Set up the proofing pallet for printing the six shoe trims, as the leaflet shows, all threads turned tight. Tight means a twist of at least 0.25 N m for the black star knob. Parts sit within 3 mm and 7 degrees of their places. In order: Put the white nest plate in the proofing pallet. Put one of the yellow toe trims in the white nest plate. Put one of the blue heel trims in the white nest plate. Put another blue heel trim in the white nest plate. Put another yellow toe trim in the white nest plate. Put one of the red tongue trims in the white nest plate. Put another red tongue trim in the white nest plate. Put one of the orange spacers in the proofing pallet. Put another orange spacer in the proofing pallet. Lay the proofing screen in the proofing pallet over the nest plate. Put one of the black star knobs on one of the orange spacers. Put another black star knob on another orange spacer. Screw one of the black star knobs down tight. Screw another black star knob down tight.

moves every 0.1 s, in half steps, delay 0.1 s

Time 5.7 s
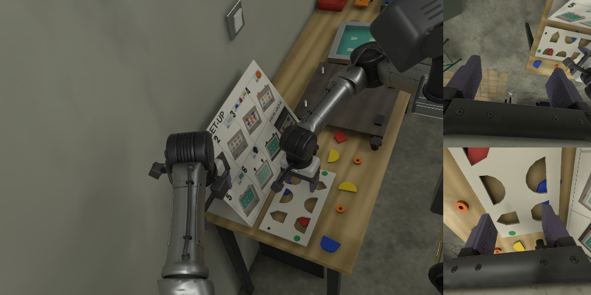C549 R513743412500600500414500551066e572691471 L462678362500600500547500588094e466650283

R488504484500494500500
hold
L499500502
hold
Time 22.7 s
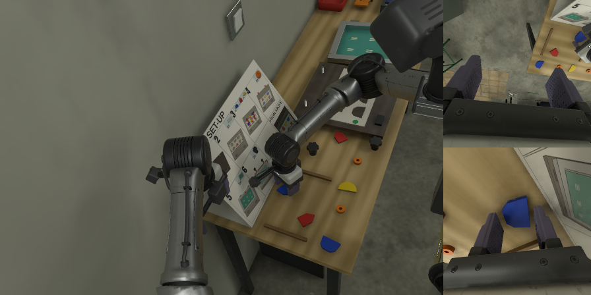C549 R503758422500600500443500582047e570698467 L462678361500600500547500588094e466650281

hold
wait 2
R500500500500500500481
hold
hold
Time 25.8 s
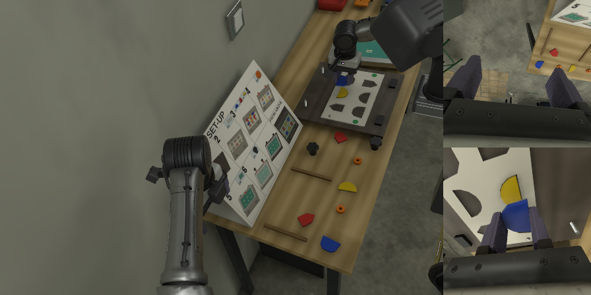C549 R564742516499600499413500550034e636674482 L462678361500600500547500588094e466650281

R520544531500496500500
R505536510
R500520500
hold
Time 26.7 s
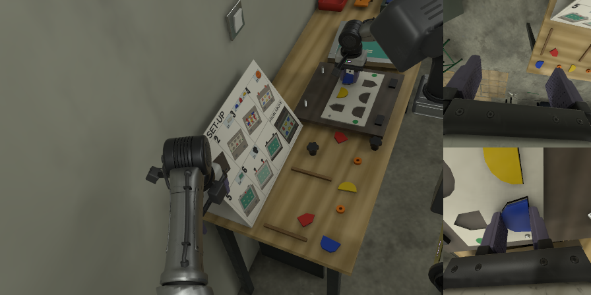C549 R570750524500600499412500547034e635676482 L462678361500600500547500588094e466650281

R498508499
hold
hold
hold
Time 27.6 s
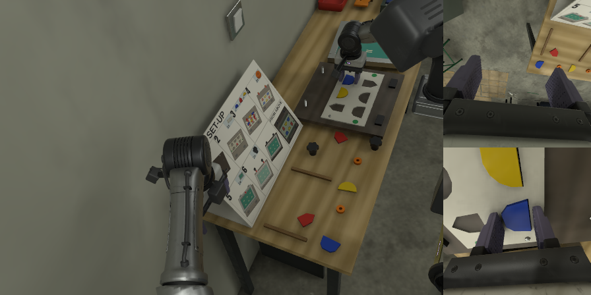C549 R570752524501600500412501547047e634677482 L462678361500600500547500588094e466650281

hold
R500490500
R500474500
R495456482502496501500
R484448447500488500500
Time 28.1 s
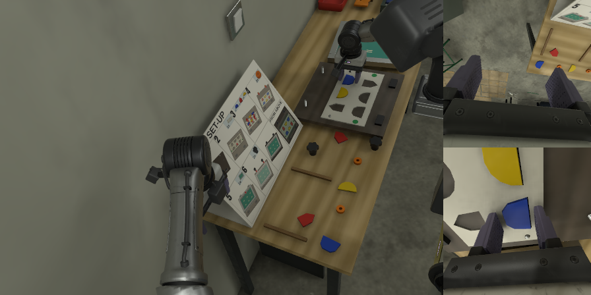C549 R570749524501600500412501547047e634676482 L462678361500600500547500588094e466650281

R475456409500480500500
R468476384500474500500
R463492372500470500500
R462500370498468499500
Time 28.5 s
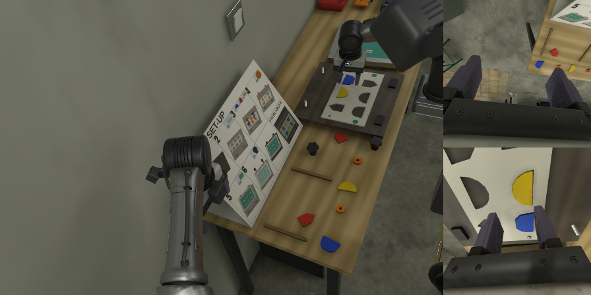C549 R566741509500600501407500536047e640673481 L462678361500600500547500588094e466650281

R464502370498466499500
R462502368498464501500e473506507
R462500368498462501500
R462500370498462499500
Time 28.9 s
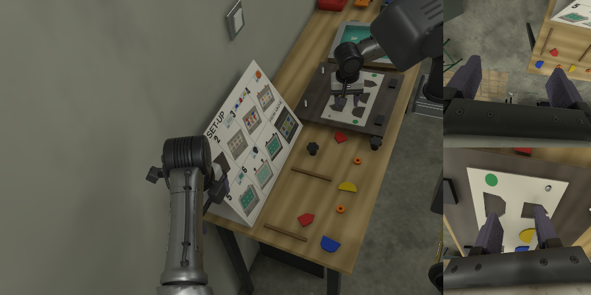C549 R558741482500600501401500513047e637674482 L462678361500600500547500588094e466650281

R464502370498460499500
R462502368500458500500
R464500370500458500500
R462500370498460499500e400530499
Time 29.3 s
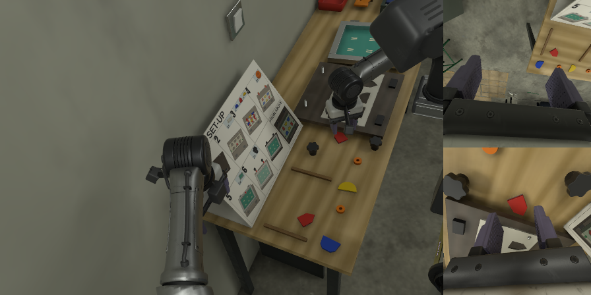C549 R550741456500600501401500485047e626679483 L462678361500600500547500588094e466650281

R461500372498460499500e391530495
R462500370500460500500e381532487
R464500370500460500500
R464500370498462499500
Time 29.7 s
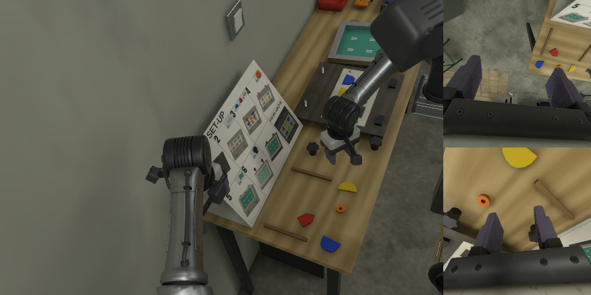C549 R543741429500600501410500457047e604685482 L462678361500600500547500588094e466650281

R464500370498462499500
R464500370500464500500
R463504372500466500500
R463512372500470500500
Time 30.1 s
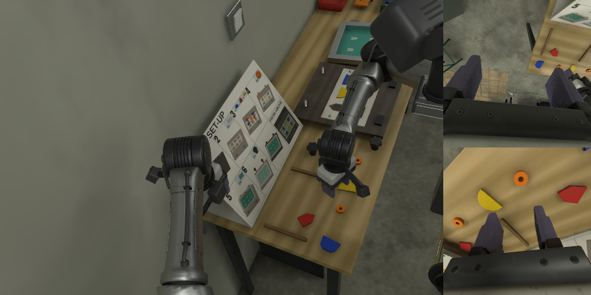C549 R535741403500600501424501435047e576693473 L462678361500600500547500588094e467650281

R466524383498474499500
R473534400498478499500
R480534427499484502500
R487528452499490502500
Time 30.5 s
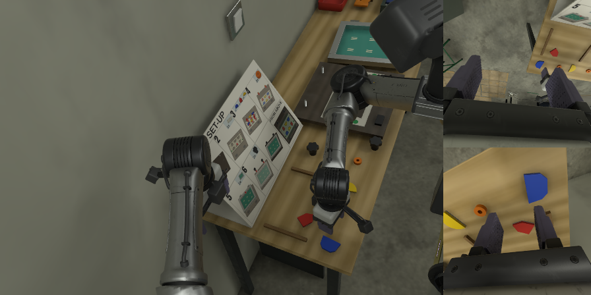C549 R528745379501600500438501421047e555699456 L461678360500600500547500588094e467650281

R493518475
R497508491500498500500
hold
hold
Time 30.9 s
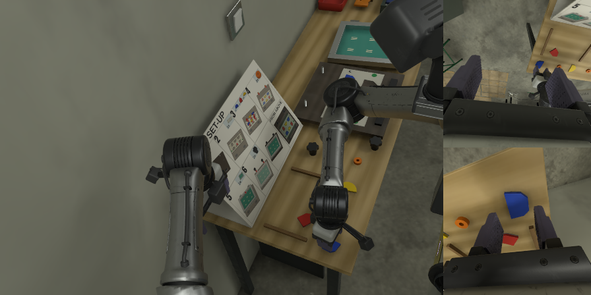C549 R526749372500600501442500419047e550702450 L462678361500600500547500588094e467650281

hold
R500512500
R498526499498502499500
R498540499
R498544501500502500500
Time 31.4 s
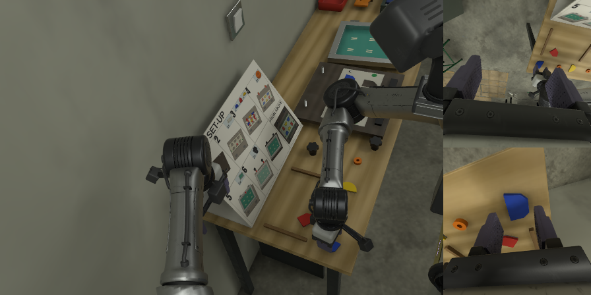C549 R526752372500600500442500419047e551704450 L462678361500600500547500588094e467650281

R499536502
R500522500
R500510500
hold
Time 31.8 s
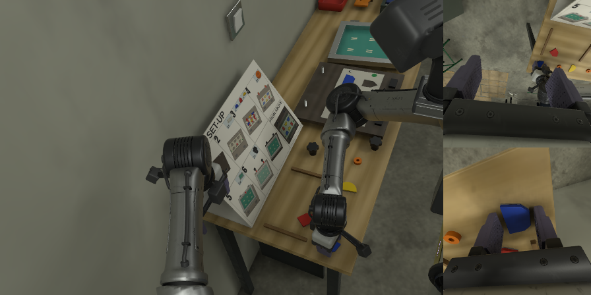C549 R526759372500600500441500419047e553707449 L462678361500600500547500588094e467650281

hold
hold
R500500500500502500481
hold
R500500500500500500500
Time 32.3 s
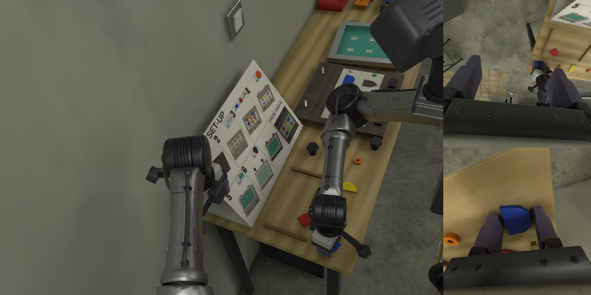C549 R526759372500600500441500420047e553707449 L462678361500600500547500588094e467650281

hold
hold
hold
R500490500
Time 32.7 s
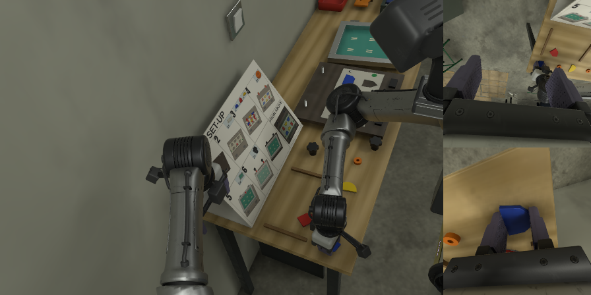C549 R526759372500600500441500419034e553707449 L462678361500600500547500588094e467650281

R500472500
R503444509500506500490
R509416526500516500500
R520416558500526500500
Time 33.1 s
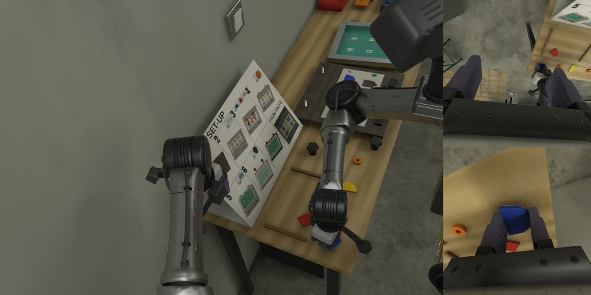C549 R526752373500600500439500421034e552705450 L462678360500600500547500588094e467650281

R535442594500534500500
R548472621501540498500
R553492631501544498500
R553500631501546498500
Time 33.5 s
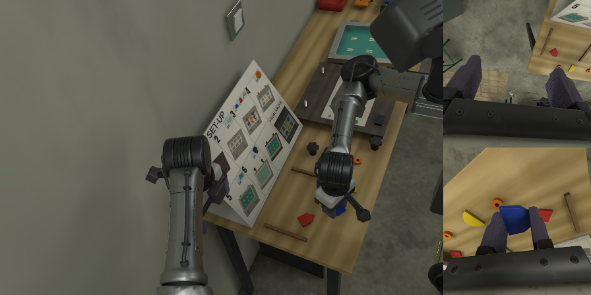C549 R534741393500600500421500439034e564697465 L462678361500600500547500588094e466650281

R551502630500548500500
R549500629500550500500
R549500629500550500500
R549500629500552500500e642452528
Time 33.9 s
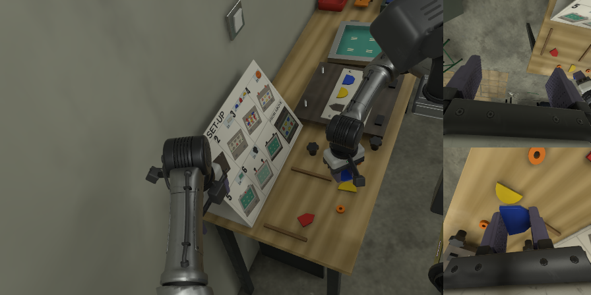C549 R544741419500600499405500469034e594691479 L462678361500600500547500588094e466650281

R549500629502552501500e635446517
R549500629502550499500
R549500629501548498500
R549500629500546500500
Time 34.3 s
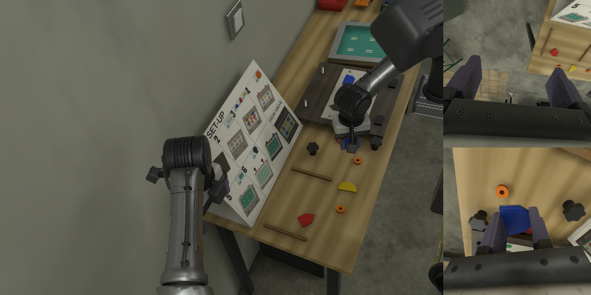C549 R554741446500600500400500504034e622681483 L462678361500600500547500588094e466650281

R549500629502544501500
R550504627502540501500
R547510622500538500500
R539522601500530500500
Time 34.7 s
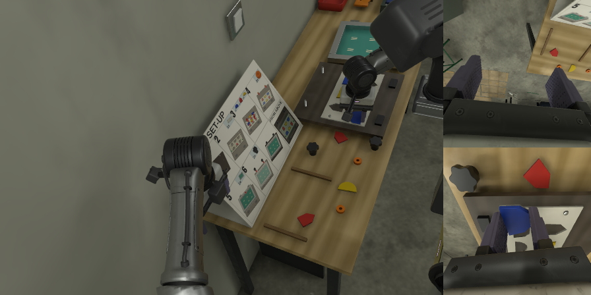C549 R564741472500600500406500534034e641674481 L462678361500600500547500588094e467650281

R526538566500520500500
R513544533502512501500
R503534511
R499518502
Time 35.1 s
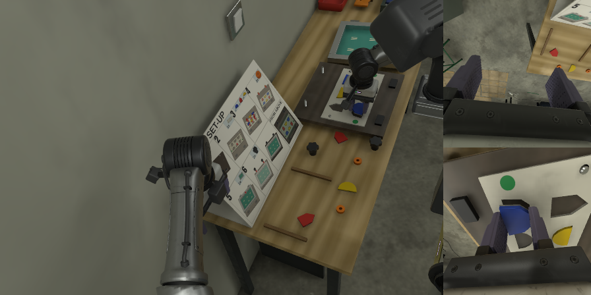C549 R569749484500600500412500547034e646673479 L462678361500600500547500588094e466650281

R500506500
hold
hold
R498504499
R498506499498498499500
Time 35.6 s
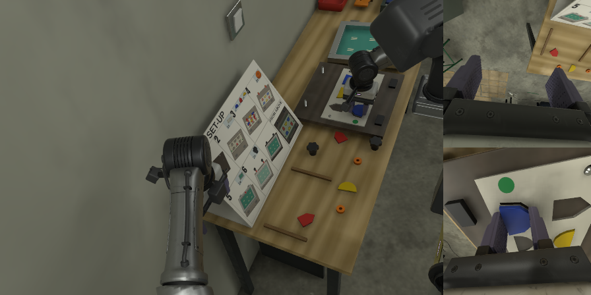C549 R569750484500600500412499547034e645673479 L462678361500600500547500588094e467650281

R498508499
R500508500
hold
hold
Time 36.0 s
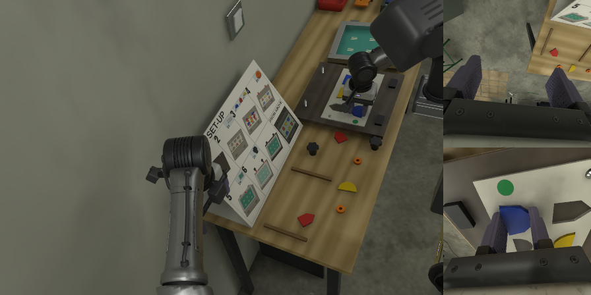C549 R569751484500600499411500546034e644674480 L462678361500600500547500588094e467650281

hold
R500500500501500498510
R500500500501500498509
R498500499500500500500
hold
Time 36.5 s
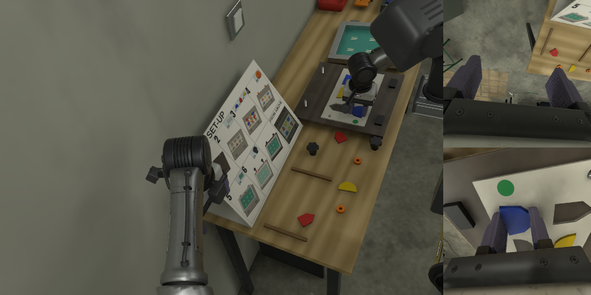C549 R569752484501600500411501546034e644674480 L462678361500600500547500588094e467650281

R500500500
hold
R500490500
R501474498
R495458482500510500500
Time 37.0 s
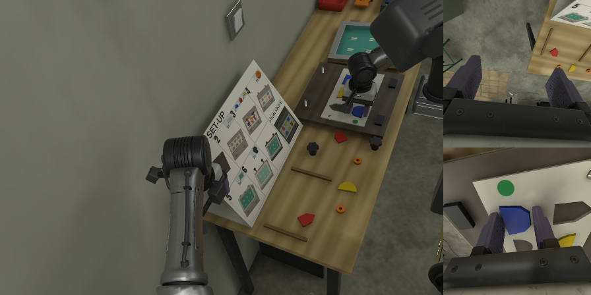C549 R569751484500600500411500546043e644674480 L462678361500600500547500588094e466650281

R485448452500528500500
R473454417500546500500
R464474391500562500500
R461492380500572500500
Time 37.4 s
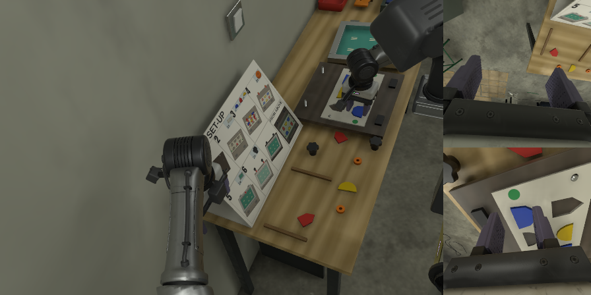C549 R566742475500600500421500561043e644673480 L462678361500600500547500588094e466650281

R463500380500576500500e437526515
R465502385500578500500
R465500387500580500500
R463506385498578499500
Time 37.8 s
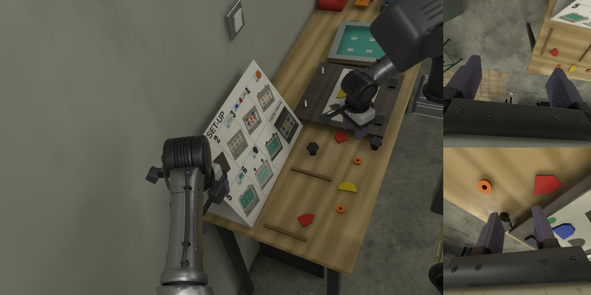C549 R559741451500600501461499592043e632678482 L462678361500600500547500588094e467650281

R462514382498576499500
R466526390498570499500
R472534406500558500500e407558483
R479534429500540500500
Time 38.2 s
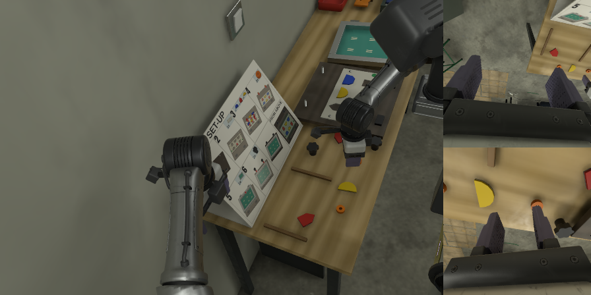C549 R551743428500600500513500599043e612690482 L461678361500600500547500588094e466650281

R486526454500524500500
R493516475499514502500
hold
hold
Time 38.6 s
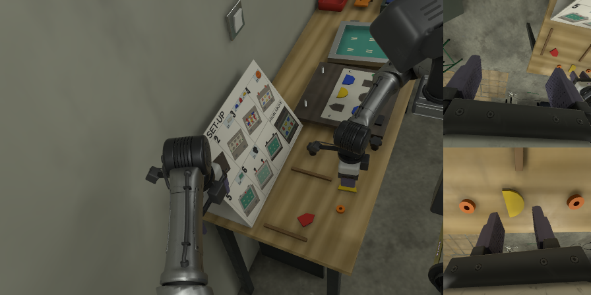C549 R548749417500600500533500594043e602698479 L461678361500600500547500588094e467650281

hold
R498512499
R496526499
R498540499
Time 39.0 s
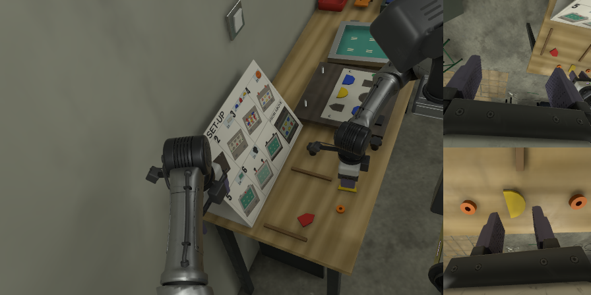C549 R548750417499600500534500594043e602698478 L462678361500600500547500588094e467650281

R500544500
R500536500
R500524500
hold
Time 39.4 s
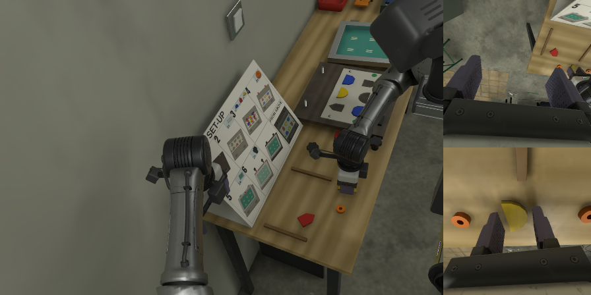C549 R548758417500600500534500594043e602702477 L462678361500600500547500588094e467650281

hold
R500500500
hold
R500500500499500498481
hold
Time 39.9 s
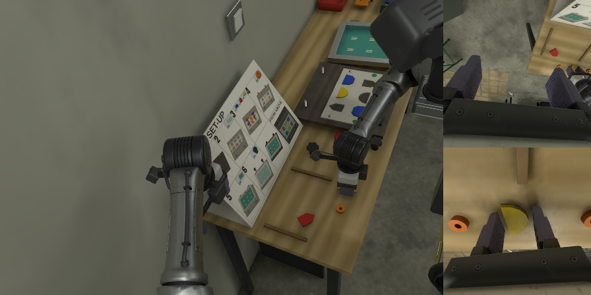C549 R547759417499600500534500594043e602702477 L462678361500600500547500588094e467650281

R499500502500500500500
R500500500
hold
hold
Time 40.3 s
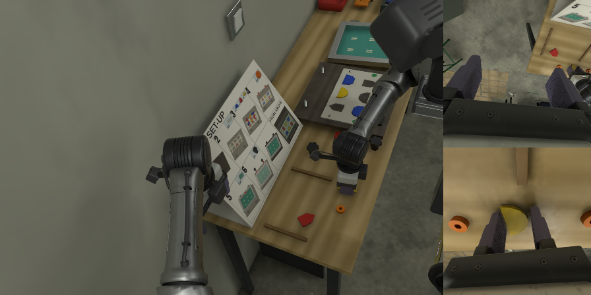C549 R547759417500600500534500594033e602702477 L462678361500600500547500588094e467650281

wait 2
R500498500
R500484500500500500490
R501462502500498500500
R504432516500486500500
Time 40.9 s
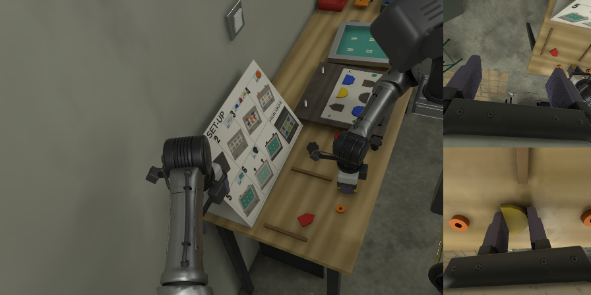C549 R547758417500600500534500594030e602702477 L462678361500600500547500588094e467650281

R511414534500474500500
R523426569500460500500
R537454601500452500500
R546480620500444500500
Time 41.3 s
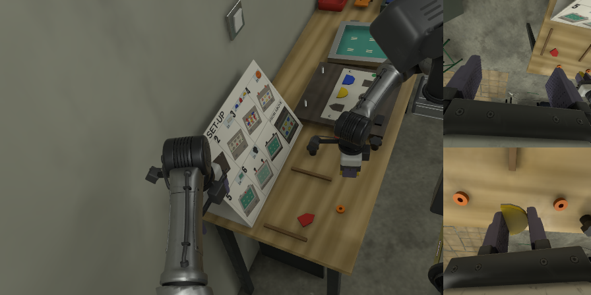C549 R550743424500600500518500598030e608692481 L461678361500600500547500588094e467650281

R546494624500440500500
R544500626500436500500
R542500625502434501500
R544500626502434501500
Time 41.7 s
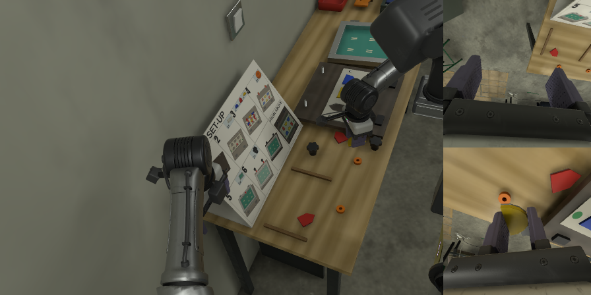C549 R559741449500600499477501597030e632679482 L462678361500600500547500588094e467650281

R546500626502434501500
R546500626501436498500
R545500624501440498500
R541506621502446501500
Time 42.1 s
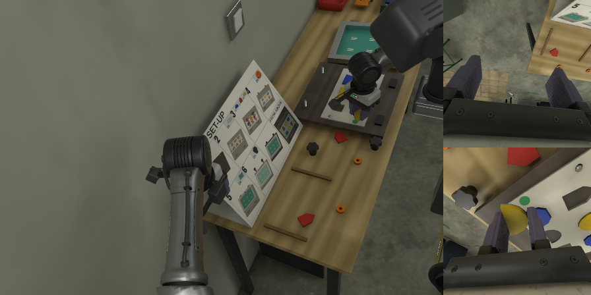C549 R568741474500600499436500577030e646672479 L462678361500600500547500588094e467650281

R539512614502452501500
R531528586502464501500
R519542554500474500500
R508542523
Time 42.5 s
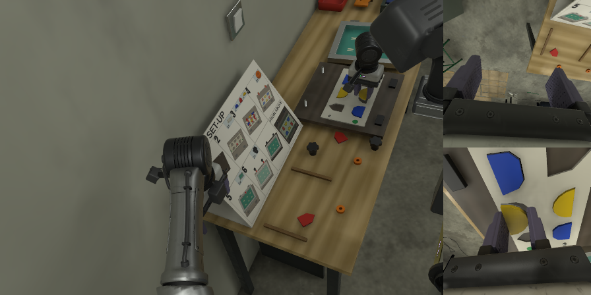C549 R576743497500600500415500552030e650670478 L462678361500600500547500588094e467650281

R502528507
R500514500
hold
hold
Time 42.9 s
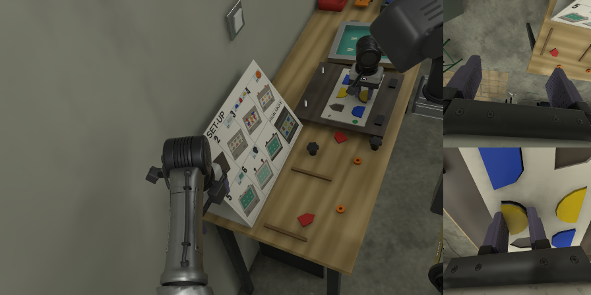C549 R577750500500600500412500547030e649671478 L462678361500600500547500588094e467650281

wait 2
R498502499
R498506501
R498508501
R500508500
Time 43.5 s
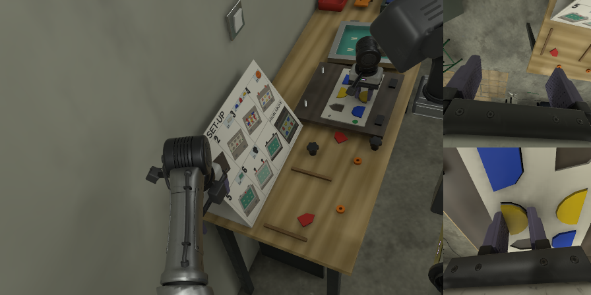C549 R577750500500600500412500547030e649672478 L462678361500600500547500588094e467650281

hold
R500502500
hold
hold
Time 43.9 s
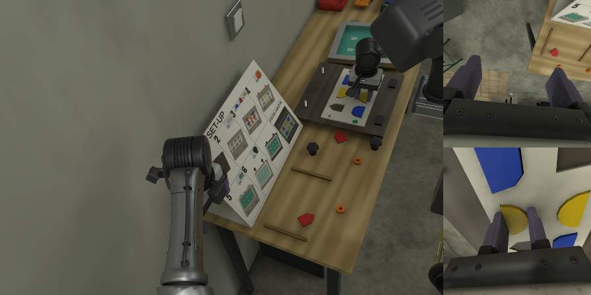C549 R577752500500600500412500547030e648672478 L462678361500600500547500588094e467650281

R500500500500500500516
hold
hold
hold
hold
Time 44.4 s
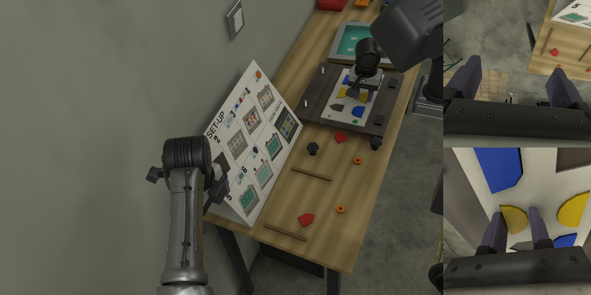C549 R577752500500600500412500547038e648672478 L462678361500600500547500588094e467650281

hold
R500490500
R501472498
R487456480502504501500
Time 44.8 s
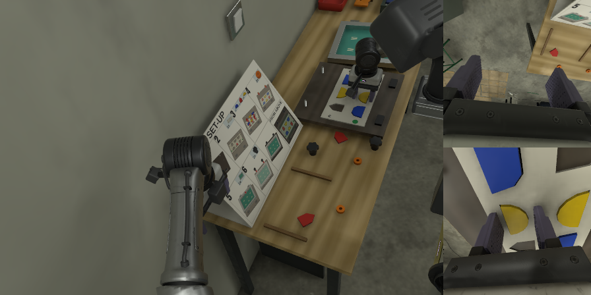C549 R577751500500600500412500547046e648672478 L462678361500600500547500588094e467650281

R468448447500508500500
R447458411500514500500
R434478391500518500500e464510516
R429494381500520500500
